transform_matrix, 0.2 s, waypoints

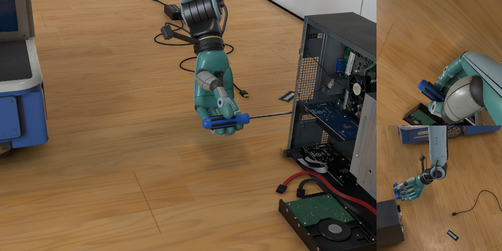R 435 610 92, 98 4 -19, -18 -8 -98, 19, tips 18 38 148, 25 75 149, 4 74 149, -15 71 145, -33 71 130. Camera 1283 236 573, -83 29 -47, 32 95 3
matrix: 0.059 -0.182 0.981 0.435 -0.996 -0.082 0.044 0.610 0.072 -0.980 -0.186 0.092; gripper: 0.019; thumb: 0.018 0.038 0.148; index: 0.025 0.075 0.149; middle: 0.004 0.074 0.149; ring: -0.015 0.071 0.145; little: -0.033 0.071 0.130

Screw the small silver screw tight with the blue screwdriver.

matrix: 0.059 -0.182 0.982 0.436 -0.996 -0.082 0.045 0.611 0.072 -0.980 -0.186 0.092; gripper: 0.004; thumb: 0.017 0.051 0.144; index: 0.025 0.068 0.147; middle: 0.005 0.068 0.148; ring: -0.015 0.069 0.144
